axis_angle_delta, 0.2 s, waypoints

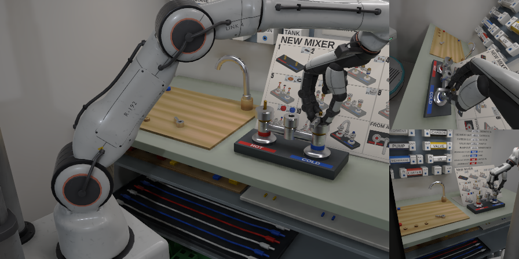R 600 -198 143, -1 3 -100, 21 98 2, 19, tips 20 45 175, 34 85 177, 8 85 176, -14 61 79, -31 60 72. Base. Camera -274 -738 587, 59 68 -43, 74 -67 -4

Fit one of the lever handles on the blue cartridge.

position: 0.0 -0.1 0.0; rotation: 0.83 0.48 0.30 0.3; gripper: 2.4; thumb: 0.0 -0.1 0.0; index: 0.0 0.2 0.1; middle: 0.0 0.2 0.1; ring: 0.0 0.0 0.0; little: 0.1 -0.1 0.0
base: 0.0 0.0 0.0
